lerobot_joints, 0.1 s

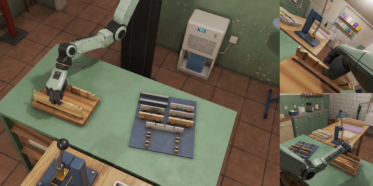R joints 42 28 78 21 -59 -27, 677 -411 111, 24 -8 -97, 92 -30 25, 7, tips 19 43 149, 30 70 150, 8 69 150, -13 52 68. Torso joints 730. Base. Camera 1602 -65 1333, -64 4 -77, -2 100 7
{"j1.pos": 41.5, "j2.pos": 28.3, "j3.pos": 77.7, "j4.pos": 21.3, "j5.pos": -58.8, "j6.pos": -26.8, "grip.pos": 6, "thumb_x.pos": 19.2, "thumb_y.pos": 43.0, "thumb_z.pos": 148.6, "index_x.pos": 30.2, "index_y.pos": 70.0, "index_z.pos": 149.5, "middle_x.pos": 8.1, "middle_y.pos": 68.7, "middle_z.pos": 150.1, "ring_x.pos": -13.4, "ring_y.pos": 52.1, "ring_z.pos": 67.5, "t1.pos": 730.0, "forward.pos": 0.0, "left.pos": 0.0, "turn_left.pos": 0.0}

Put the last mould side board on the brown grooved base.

{"j1.pos": 41.4, "j2.pos": 27.7, "j3.pos": 76.7, "j4.pos": 21.5, "j5.pos": -56.9, "j6.pos": -27.4, "grip.pos": 0, "thumb_x.pos": 18.6, "thumb_y.pos": 54.8, "thumb_z.pos": 144.7, "index_x.pos": 29.6, "index_y.pos": 65.0, "index_z.pos": 147.8, "middle_x.pos": 7.4, "middle_y.pos": 62.0, "middle_z.pos": 147.1, "ring_x.pos": -13.4, "ring_y.pos": 52.2, "ring_z.pos": 67.6, "t1.pos": 730.1, "forward.pos": 0.0, "left.pos": 0.0, "turn_left.pos": 0.0}
